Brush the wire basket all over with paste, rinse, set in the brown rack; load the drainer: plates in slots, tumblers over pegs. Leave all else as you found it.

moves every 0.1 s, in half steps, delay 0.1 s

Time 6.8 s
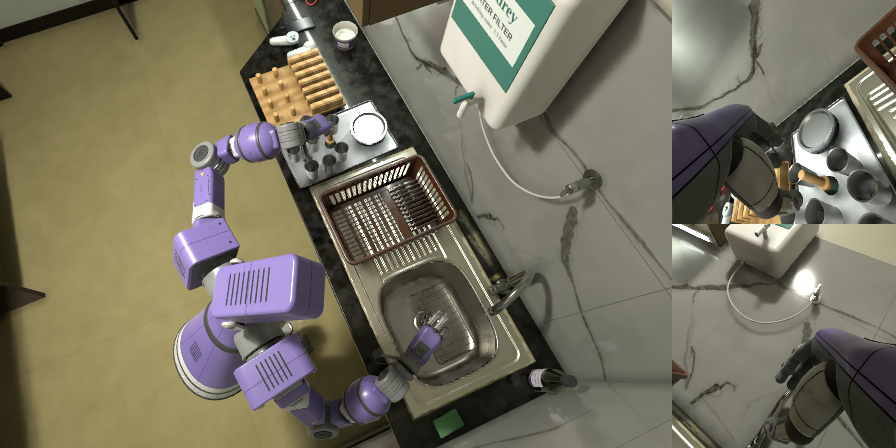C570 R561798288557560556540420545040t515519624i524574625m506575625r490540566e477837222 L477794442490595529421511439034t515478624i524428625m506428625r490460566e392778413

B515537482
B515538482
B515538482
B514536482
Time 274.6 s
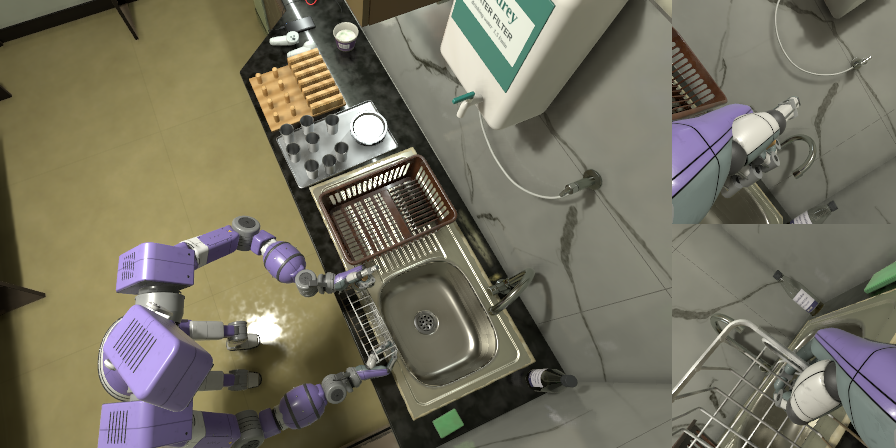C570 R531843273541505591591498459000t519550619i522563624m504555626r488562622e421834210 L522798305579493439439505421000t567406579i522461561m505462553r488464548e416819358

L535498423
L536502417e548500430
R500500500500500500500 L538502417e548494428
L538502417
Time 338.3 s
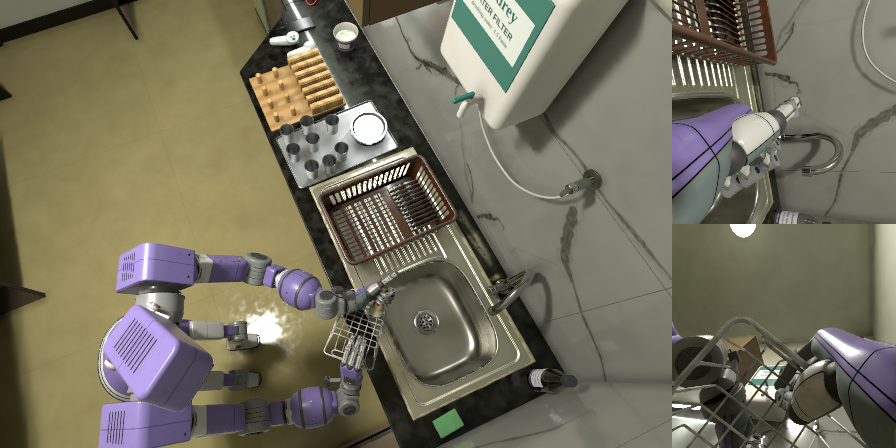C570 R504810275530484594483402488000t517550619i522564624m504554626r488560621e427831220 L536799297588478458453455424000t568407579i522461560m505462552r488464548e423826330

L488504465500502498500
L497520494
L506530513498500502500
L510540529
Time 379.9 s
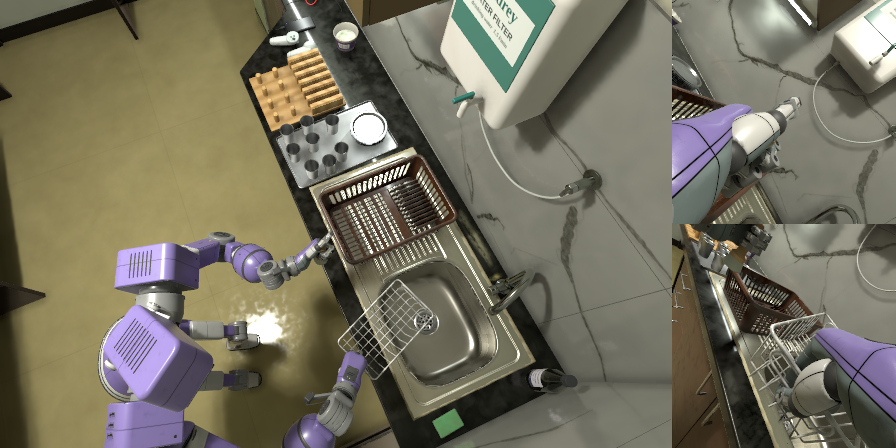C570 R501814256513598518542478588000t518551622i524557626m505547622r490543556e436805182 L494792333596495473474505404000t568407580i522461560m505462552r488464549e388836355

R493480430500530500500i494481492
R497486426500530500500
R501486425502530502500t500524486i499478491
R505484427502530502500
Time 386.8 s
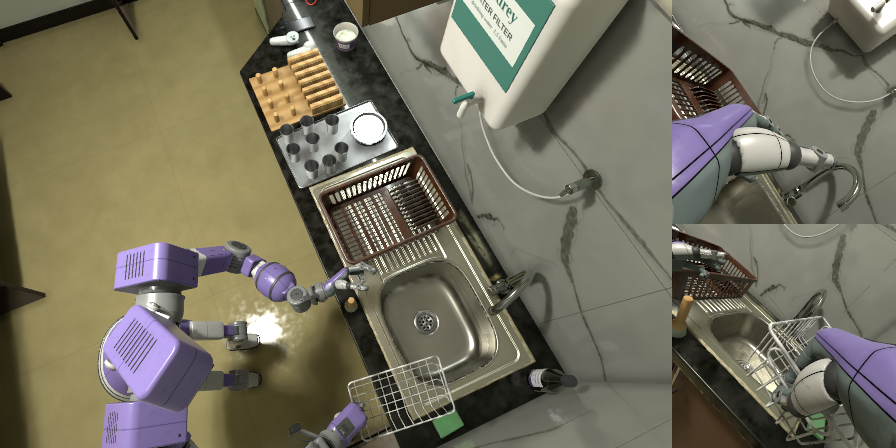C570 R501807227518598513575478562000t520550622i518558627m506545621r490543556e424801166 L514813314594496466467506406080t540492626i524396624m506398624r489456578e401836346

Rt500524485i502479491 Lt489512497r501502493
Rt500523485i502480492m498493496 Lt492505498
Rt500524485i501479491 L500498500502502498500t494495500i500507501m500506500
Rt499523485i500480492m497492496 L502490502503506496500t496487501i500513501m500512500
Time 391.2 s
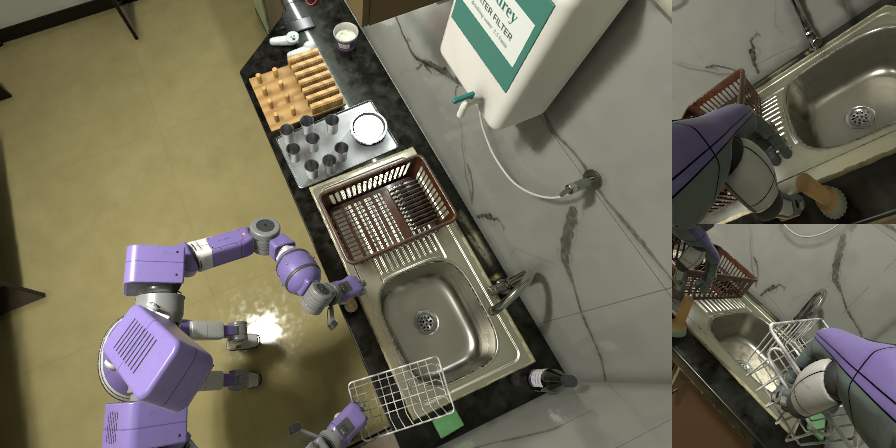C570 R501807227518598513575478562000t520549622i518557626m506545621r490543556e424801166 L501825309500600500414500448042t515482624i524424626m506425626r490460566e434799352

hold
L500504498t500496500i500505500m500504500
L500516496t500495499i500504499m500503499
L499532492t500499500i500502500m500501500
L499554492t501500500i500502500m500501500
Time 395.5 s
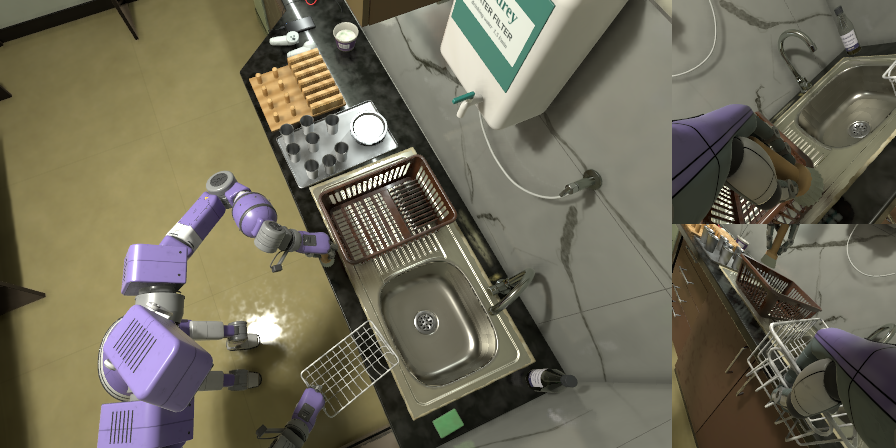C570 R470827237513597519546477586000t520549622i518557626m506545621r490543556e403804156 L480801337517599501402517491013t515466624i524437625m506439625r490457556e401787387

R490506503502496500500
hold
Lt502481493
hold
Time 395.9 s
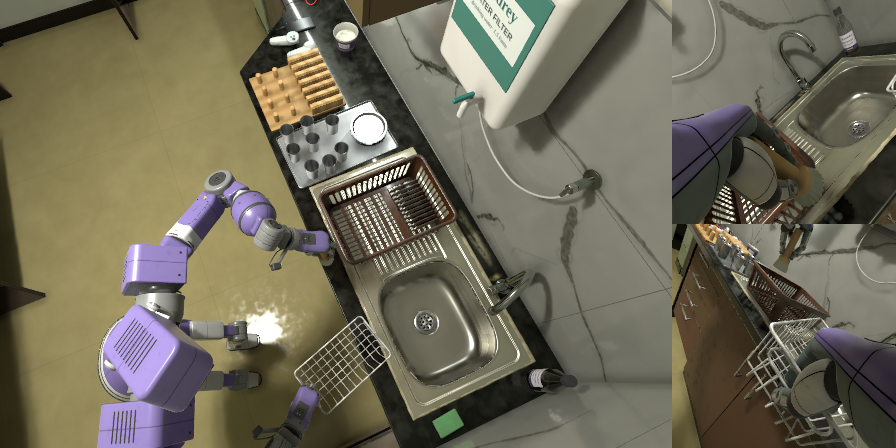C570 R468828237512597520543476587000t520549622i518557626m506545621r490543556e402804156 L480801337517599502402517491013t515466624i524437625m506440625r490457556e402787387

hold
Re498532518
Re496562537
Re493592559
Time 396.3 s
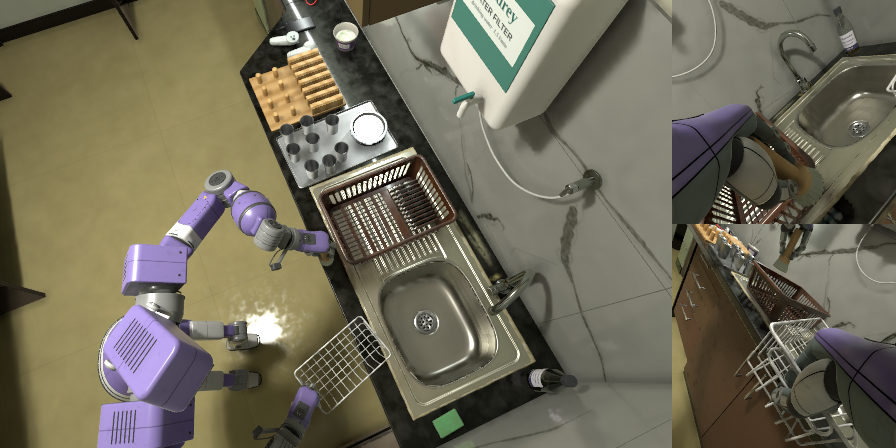C570 R468828237512597520543477587000t520549622i518557626m506545621r490543556e402804156 L480801337517599502402517491013t515466624i524437625m506440625r490457556e402787387

Re492622584
Re495594577
Rt499525486i502479491m499494496e502564566
Re503578590
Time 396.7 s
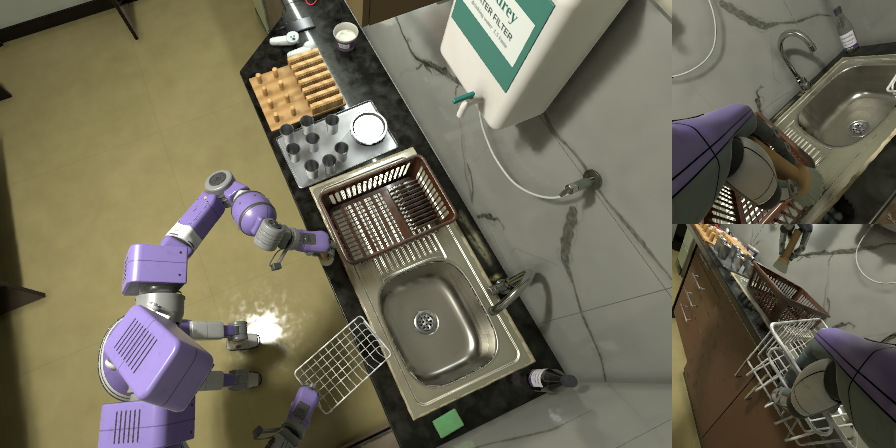C570 R468828237512597520543477587000t520549622i518557626m506545621r490543556e402824170 L480801337517599501402517491013t515466624i524437625m506440625r490457556e402787387

Re505564588
Re508548580
R500500500i501478491e509536569
Re504516536
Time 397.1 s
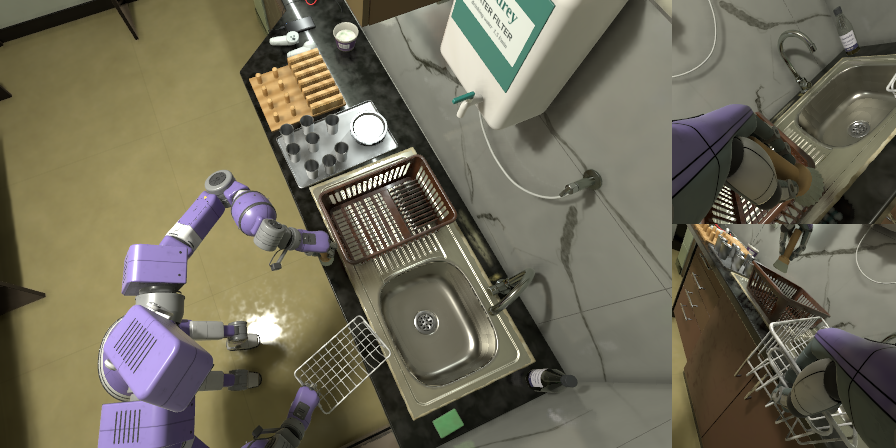C570 R468828237512597520543476587000t520550622i518558626m505545621r490543556e403836187 L480801337517599502402517491013t515466624i524437625m506440625r490457556e402787387

hold
Ri495479491
hold
Ri493481492
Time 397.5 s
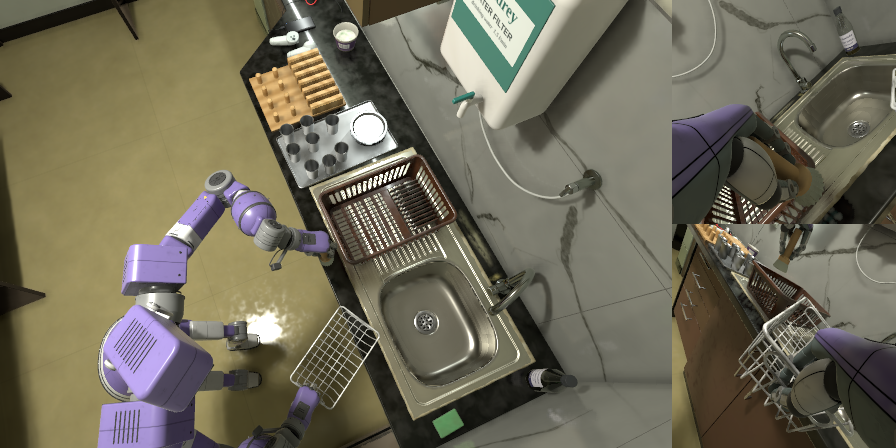C570 R468828237512597520543477587000t520550622i528555626m506546622r490543556e403836189 L480801337517599502402517491013t515466624i524437625m506440625r490457556e402787387

Ri491483492 Le501512496
Rt499525486m499492495 Le507532489
Le514546480
Ri492482492 Le517554474
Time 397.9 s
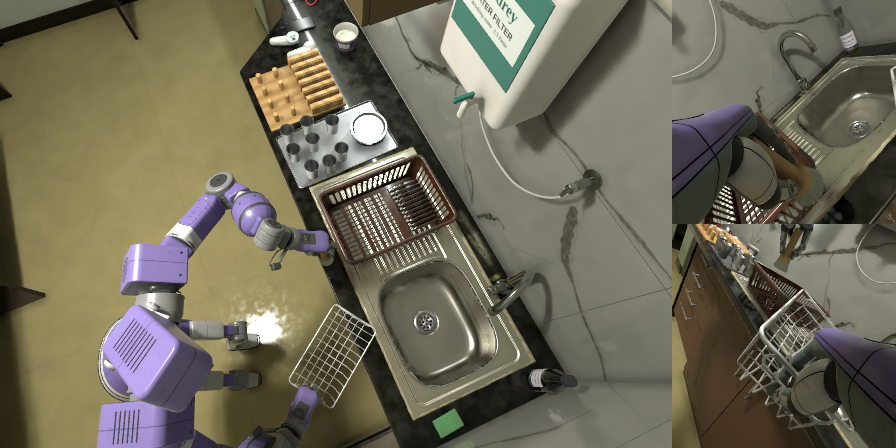C570 R468828237512597520543477587000t520551622i527555626m506546622r490543555e403836189 L480801337517599501402517491013t515466624i524437625m506440625r490457556e403793385

Le516552470
Le516548470
Ri496478491
hold
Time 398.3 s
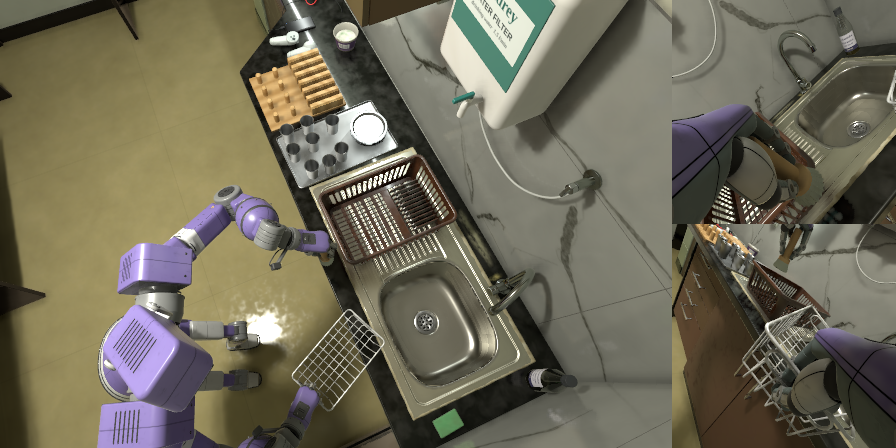C570 R468828237512597520543477587000t520550622i522558627m506546622r490543556e403836188 L480801337517599501402517491013t515466624i524437625m506440625r490457556e406802379

hold
Ri492481491
Rt499526486i491483493
B501500501
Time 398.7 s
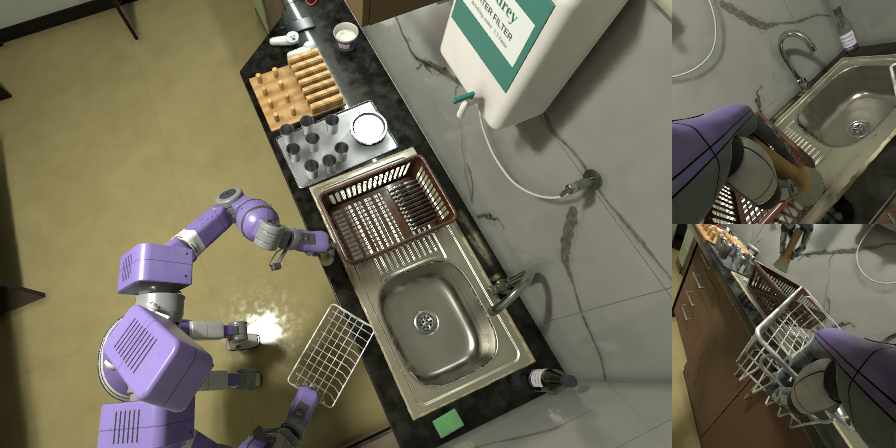C570 R468828237512597520543477587000t520550622i528554626m506545622r490543556e403836189 L480801337517599502402517491013t515466624i524437625m506440625r490457556e406801379

B507499503
Rt499527485i490481492m498492495 B517497508
B527495514
B537493519
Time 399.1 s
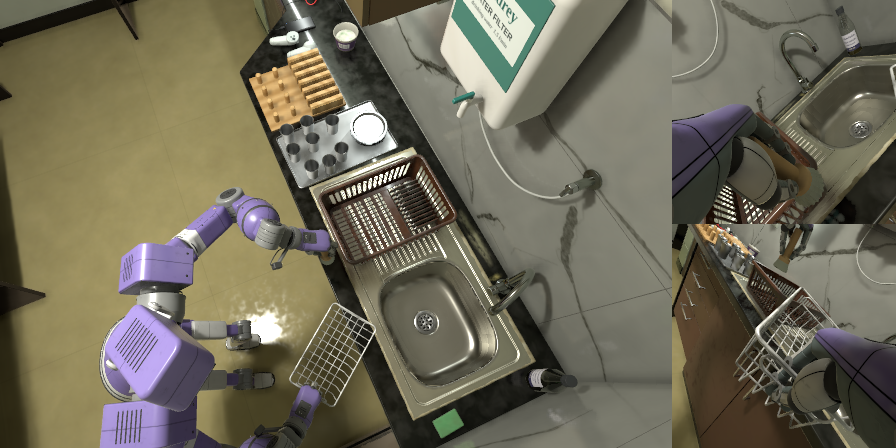C570 R473828239513597520542476588000t520550623i525556627m507546622r490543556e411836189 L482800339517598502402517490013t515466624i524437625m506440625r490457556e410801380

Ri496476490 B546492522
B554491526
B558491529
Rt500528485 B563490532
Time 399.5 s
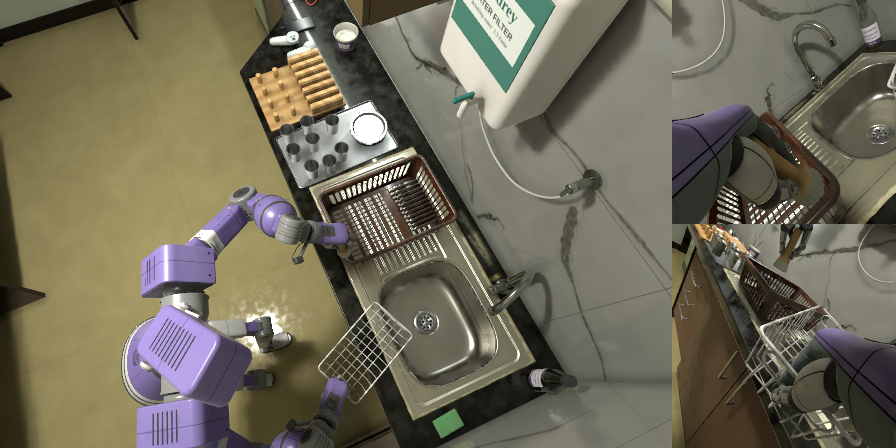C570 R496828245511597521535477591000t520550623i524557627m506543621r490543555e440836192 L499800346517598503403517483013t515466624i524437625m506440625r490457556e424801382

B566490533
Ri494476489m499496497 Lt501482493i498513495m500507497 B567490533
Ri494475489 B566490533
Rm499496498 B563490532
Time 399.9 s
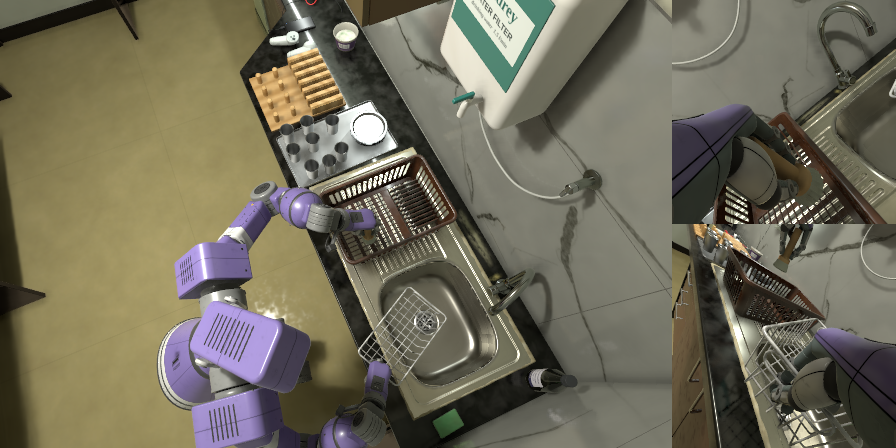C570 R527828258508597522526477594000t521550623i526557627m506542620r490544555e476836199 L520801358516599505405517473013t514466624i524437625m506440625r490457556e441801386

Lt502479492i498513495m500508497 B560490531
Rt499529484 Lt503477492i498514495 B555491527
B547492523
Lm500509496 B538494519
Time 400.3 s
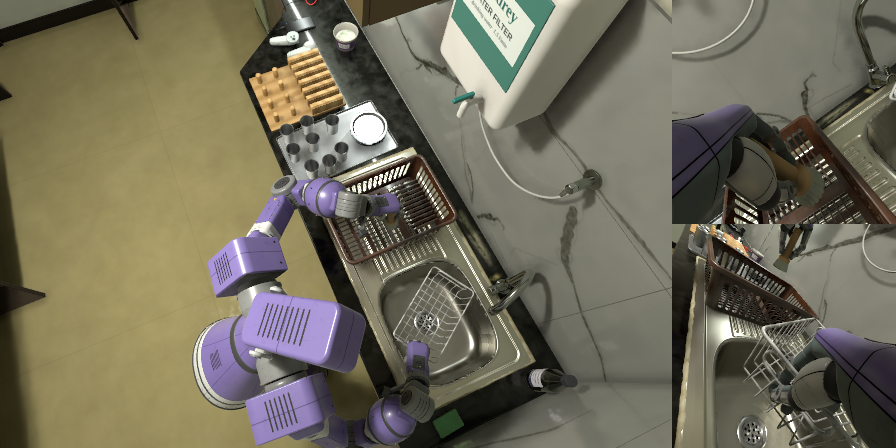C570 R553829271506597523518477596000t521550623i526557627m506542621r490544555e505836207 L537801370516599506408517465013t513466624i525438625m506439625r490457556e455801391

Lt503479492i497513495 B529495515
Lt503480493m500508497 B519497510
Lt503481493i497512496 B509498505
Lm500507497
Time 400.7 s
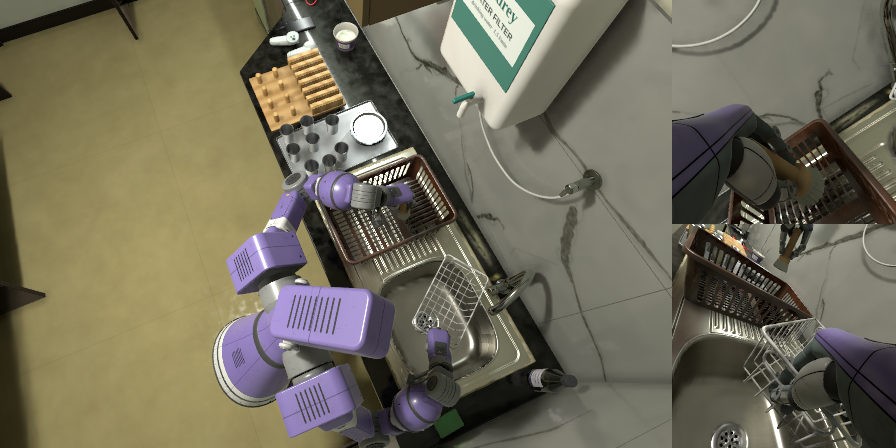C570 R564829278505597523514477596000t521550623i526557627m506542621r490544555e517836211 L544801377515599507409517461013t513466624i525438625m506439625r490457556e460801394

Rt500529484i492474489m499497498 Lt504482494
Li497512496
hold
hold
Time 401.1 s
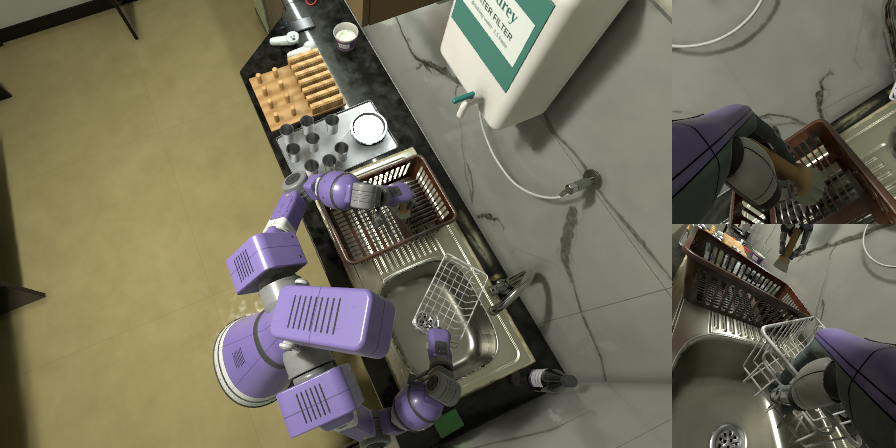C570 R563828278506597523514477596000t521550623i526557627m506542621r490544555e516836211 L543800376516599507409517461013t514467624i524437625m506439625r490457556e460801394

Lt503482494
hold
Rt500530483i492474487
hold
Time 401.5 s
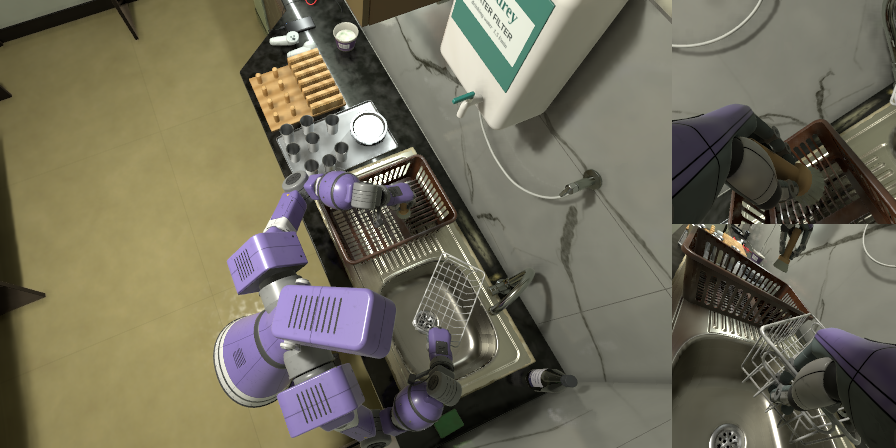C570 R563828278506597523514477596000t521550624i526557627m506542621r490544555e516836211 L543801376516599507409517461013t515467624i524437625m506439625r490457556e460801394

hold
R500500498502502500500t499529484i493474488 L492500513500498500500
R499502494502504500500 L482502530498496502500
R499506488500506498500 L466506555498494502500
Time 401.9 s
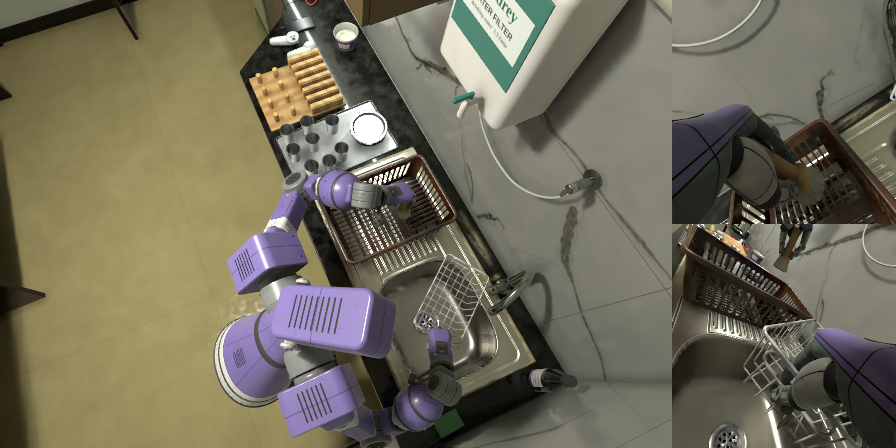C570 R563829277505597523515476596000t521550623i525557627m506542621r490544555e516836211 L542801378515599507410517460013t515467624i524437625m506439625r490457556e457801394

R500508482500510498500i492473488 L453510574496492502500
R499512478502512500500 L446512585497492504500
R499514478502514500500i492473487 L446512587499492504500
R501516476500514498500 L447512591499490504500
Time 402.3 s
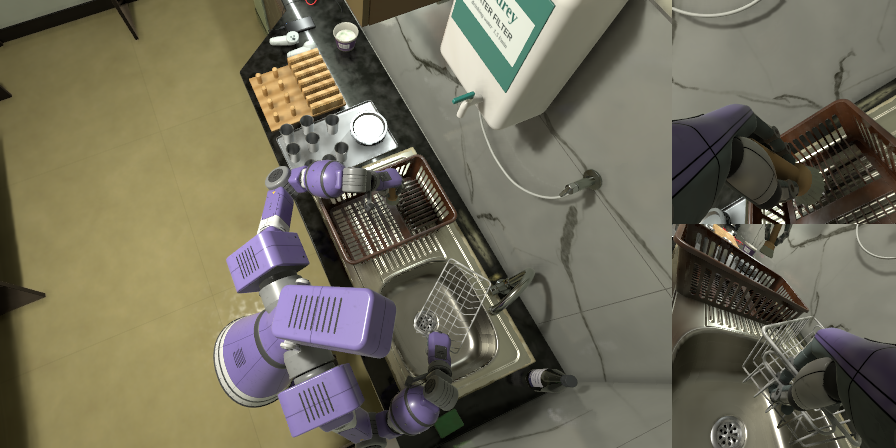C570 R563831273507597522522477595000t521550623i526557627m506542621r490544555e510838208 L532803394512599505412513455013t515467624i524437625m506439625r490457556e440796397

R501514476500514498500 L446512589499490504500
R501514474500514500500 L446514587500490504500e443486493
R501516474500516500500 L446514587500490504500
R501514476500514498500 L448516587500490504500
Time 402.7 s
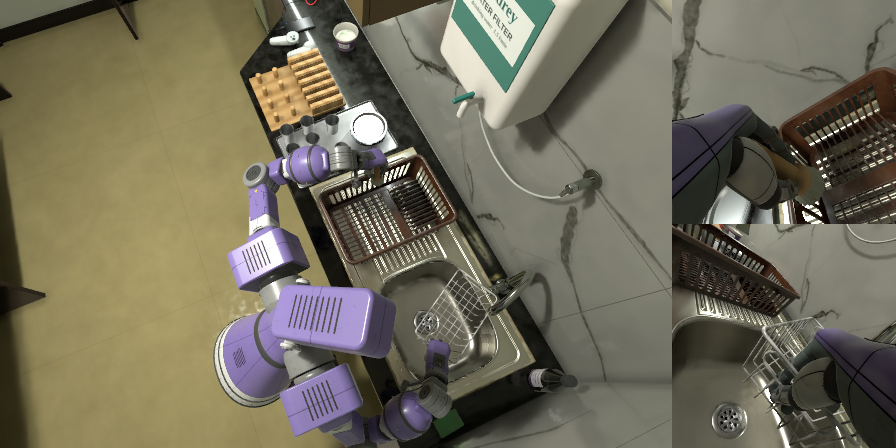C570 R564834268509597520533478592000t521550624i525557627m506542621r490544555e504839205 L521806414509599505415511449013t515467624i524437625m506439625r490457556e427793396

R503516475500514498500 L446518589499490504500
R503516477500514498500 L448520587500490504500
R503516477500516498500 L446520589500490504500
R502516480500514498500 L448522587500490504500
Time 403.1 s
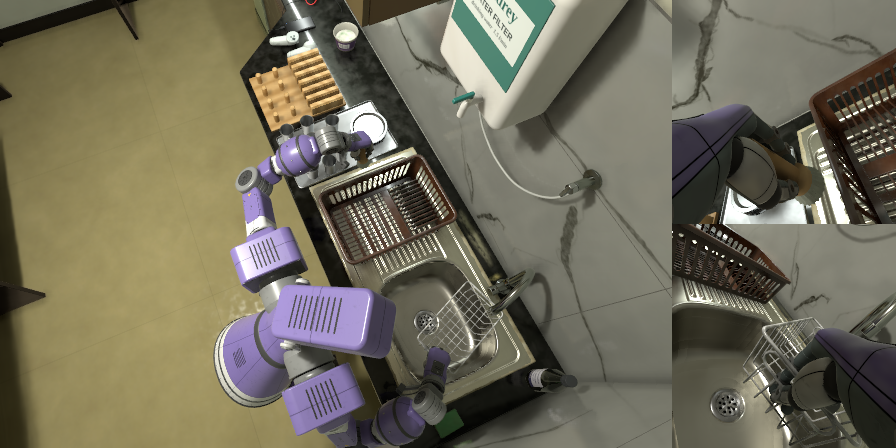C570 R564838262512598518542478588000t521550624i525557627m506542621r490544555e497840204 L509810433506600505418508443013t515467624i524437625m506439625r490457556e423796394

R504516479500514498500i493472487 L448522587500490504500
R504516479498514498500 L450522587501490506500
R504516481498514498500e477508507 L450522587501490506500
R504516481500514498500i494472487m500498498e477508509 L448524587500490504500
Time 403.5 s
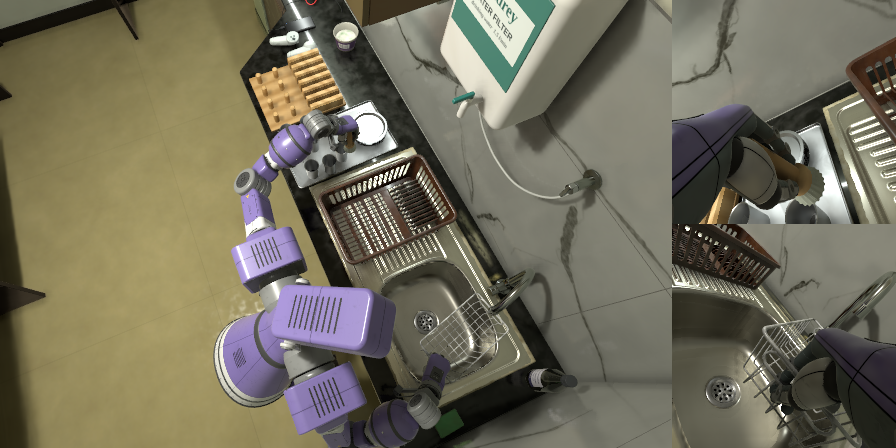C570 R565842258514598515551479583000t520550624i524557627m506542621r490544555e492841204 L498815452503600505422505437013t515467624i524437625m506439625r490457556e422794394

R502514484500512498500e479504507 L450526585499490504500
R501508490500510498500m499499499 L460518569500490504500
R501504494m499499500 L472514550500492504500
R502502498 L485508526t502482494m500506498
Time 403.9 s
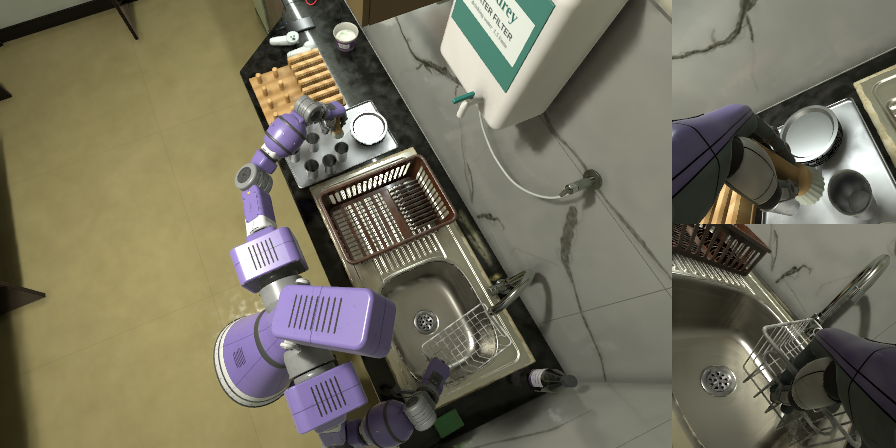C570 R565845255516598514558480579000t521550624i524557627m506542621r490544555e488842205 L489820468500600504427502432013t515467624i524437625m506439625r490457556e425790396

Rm500496497
Rm500495497 L500500500
Rm500495496
Rm500494496
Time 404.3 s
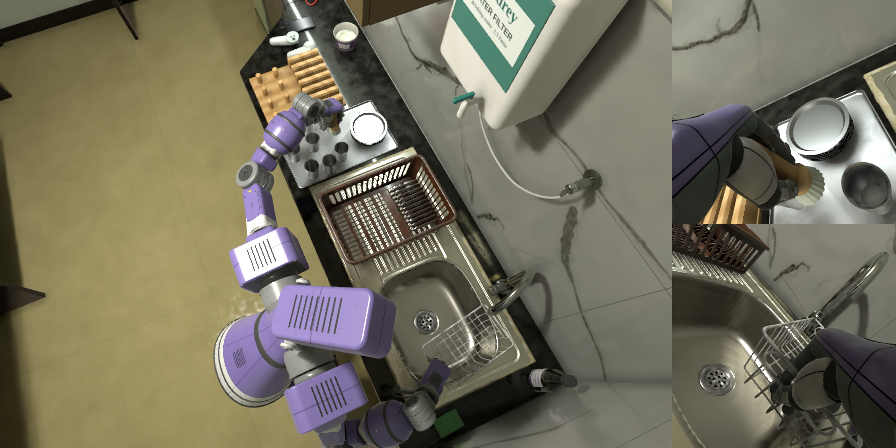C570 R566845255516598514558480579000t520550623i524557627m505542621r490544555e488842205 L487820470499600504427502431013t515467624i524437625m506439625r490457556e425790397

Rm500495496 L498510498500504502500
Rm500497498 L494522497500508504500
Rm500498499 L489542495500510504500
Rm500497498 L489560495502510504500t502483494i498512496m500505498
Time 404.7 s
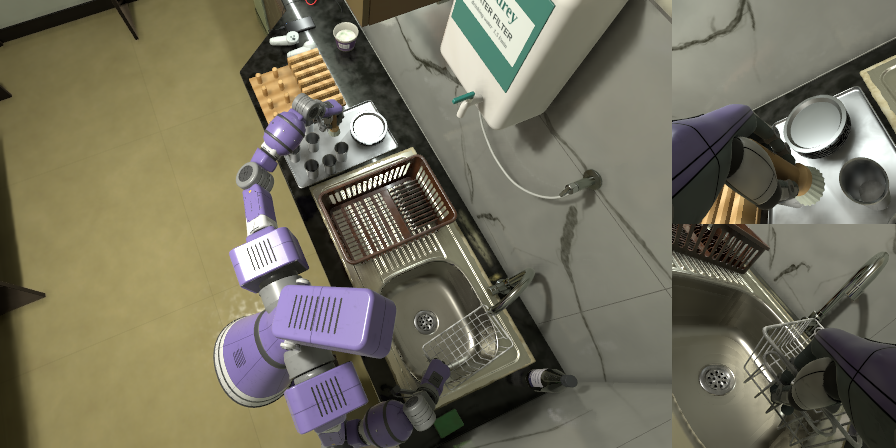C570 R566845255516598514558480579000t520550623i524557627m505542621r490544555e488842205 L486823470497600504425501434013t515467624i524437625m506439625r490457556e424792396

L492574497
Rm499499499 L498576500500502502500
Rm499500500 L500568500
Rm499498499 L500554500
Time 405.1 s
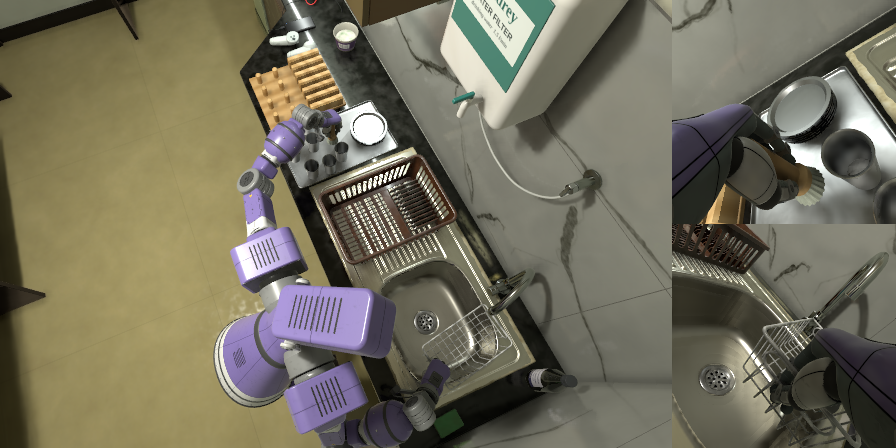C570 R566845255516598514558480579000t520550624i524557627m505542621r490544555e488842205 L485839470496600505422500437013t515467624i524437625m506439625r490457556e425799393

Rm500495497 L500538500
Rm500494496 L500522500
Rm500494496
hold
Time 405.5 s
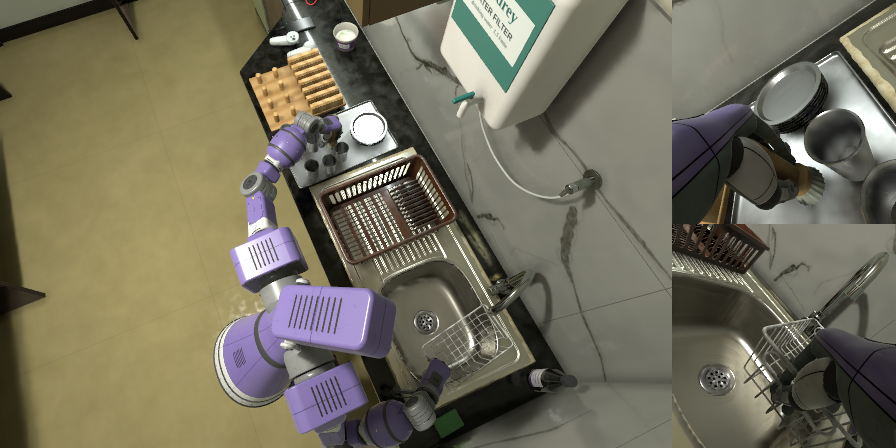C570 R566845255516598514558480579000t520550624i524557627m505542621r490544555e488842205 L485846470496600505422500437013t515467624i524437625m506440625r490457556e426801393

Rm500496497 Lt502481494m500506498
Rm500497498
L500504500t502484494i498511496m500505498
Rm500496497 Lt501493498i499504499m500502499
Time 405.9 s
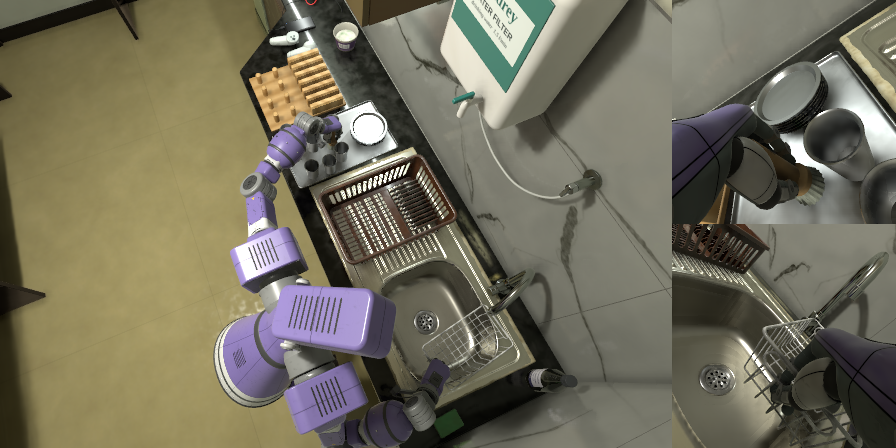C570 R566845255516598514558480579000t520550624i524557627m505542621r490544555e488842205 L485846470496600505422500437013t515467624i524437625m506440625r490457556e426801393

Rm500493495 Lt500501500i500499500m500499500
Lt500501500
Rm500496497 Lt500501500i500498500m500498500
Rm500498498 Lt500501500i500498500m500497500
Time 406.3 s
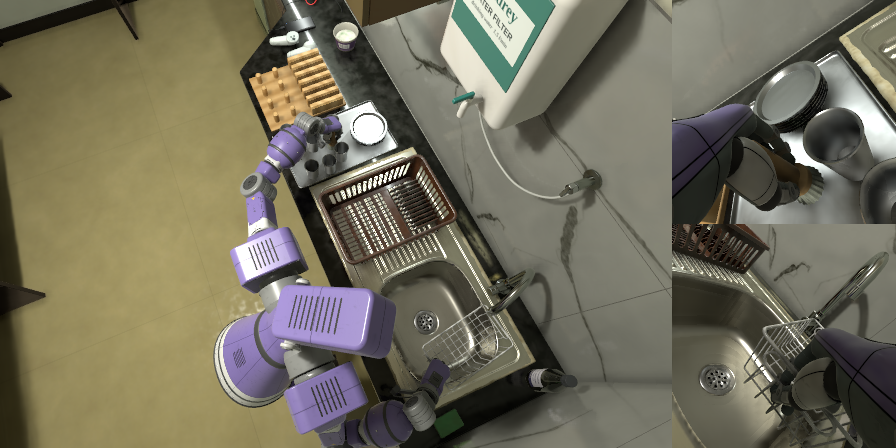C570 R566845255516598514558480579000t520550624i524557627m505541621r490544555e488842205 L485846470496600505422500437017t514470624i524436625m506439625r490457556e426801393

Ri494471486 Lt500504500i500495500m500494500
Lt500509500i500492500m500490501r500502505
Rm499500500 Lt500508500i500495500m500492501r500503506
Lt501505500r500502508
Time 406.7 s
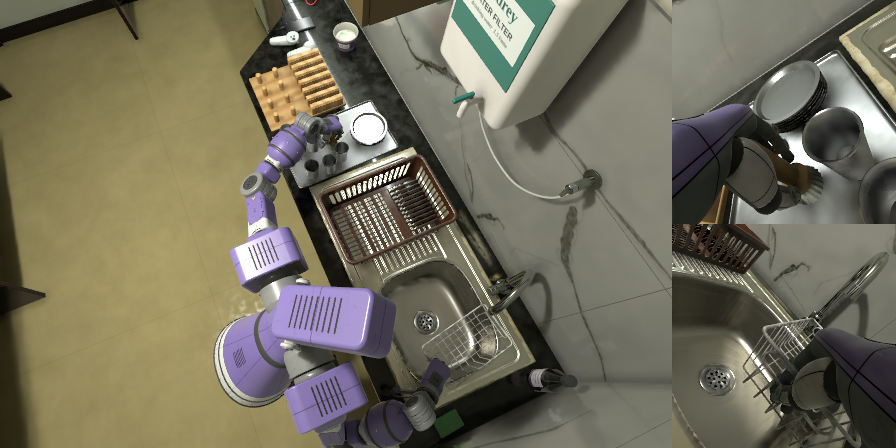C570 R566845255516598514558480579000t521550624i524557627m506542621r490544555e488842205 L485847470496600505422500437032t514477624i524429625m506430625r490459560e426801393

Lm500499500r500500506
Rm500495497
Rm500494496 Lr500500502
hold
Rm500494496
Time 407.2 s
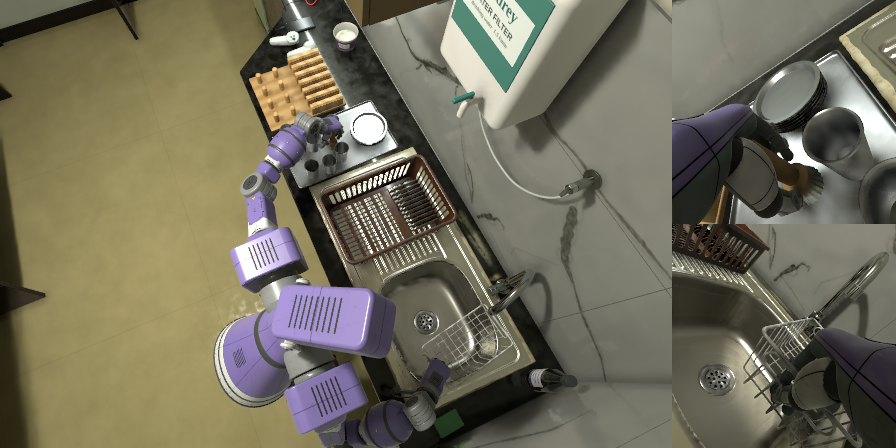C570 R566845255516598514558480579000t520550624i524557627m505542621r490544555e488842205 L485846470496600505422500437034t515478624i524429625m506429625r490460566e426801393

Rm500496497
L500496500
Rm500497498 L500476500
Rm500496497 L498454500
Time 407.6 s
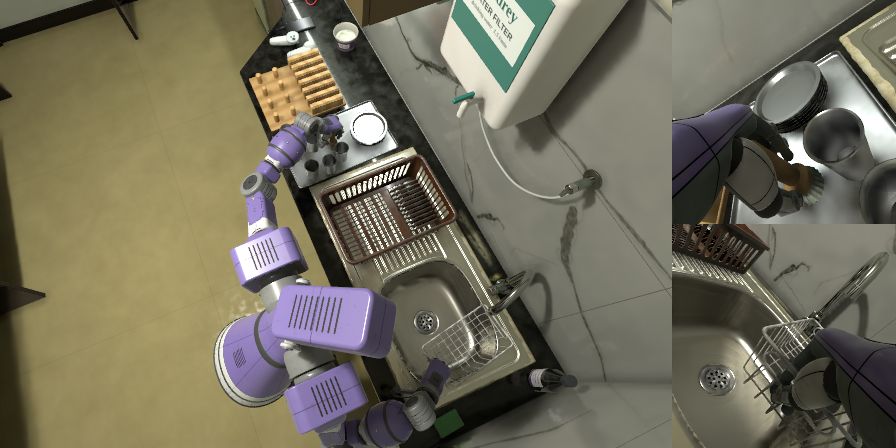C570 R566845255516598514558480579000t520550624i524557627m505542621r490544555e488842205 L485844470496600505422500437034t515478624i524429625m506429625r490460566e426801393

L498432500
Rm500494495 L500418498
L510416487502502498500
Rm500495496 L523428471506504497500
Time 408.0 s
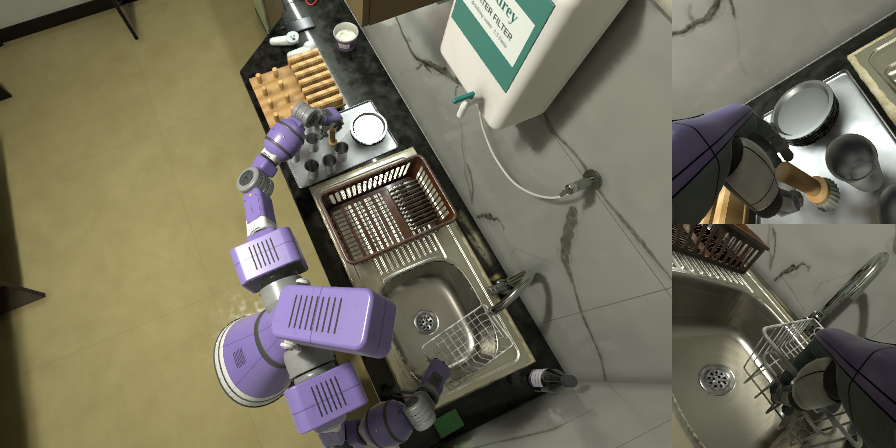C570 R566845255516598514558480579000t520550624i524557627m505541621r490544555e488842205 L486828469496600506422501437034t515478624i524429625m506429625r490460566e424794395

Rm500497498 L540442451513506494500
L558452430519510492500
L567460421521512491500
Rm500494496 L569462421521512491500
